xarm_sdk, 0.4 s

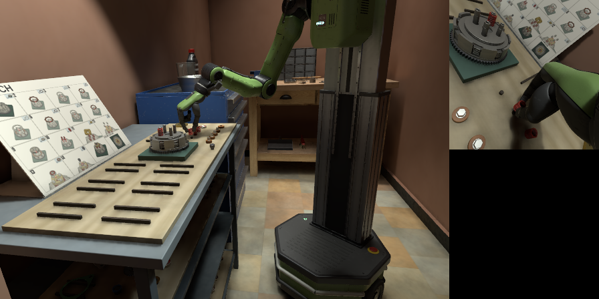R 560 -280 873, 0 0 -100, 93 -38 0, 3, tips 15 34 124, 16 59 125, 7 44 67, -10 40 59. Base. Camera 1108 610 1121, -59 -74 -31, -77 64 -5
arm.set_servo_cartesian([559.6, -279.7, 872.9, -180.0, 0.3, 67.7])
arm.set_gripper_position(26)
arm.move_thumb(14.8, 33.6, 124.5)
arm.move_index(16.0, 59.1, 125.2)
arm.move_middle(6.6, 44.1, 67.5)
arm.move_ring(-9.7, 40.1, 59.0)
base.move(0.0, 0.0, 0.0)

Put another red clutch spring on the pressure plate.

arm.set_servo_cartesian([607.8, -255.0, 946.9, -180.1, 0.1, 72.1])
arm.set_gripper_position(0)
arm.move_thumb(16.7, 46.2, 120.7)
arm.move_index(17.6, 48.4, 121.4)
arm.move_middle(6.7, 44.1, 63.5)
arm.move_ring(-9.7, 41.1, 57.0)
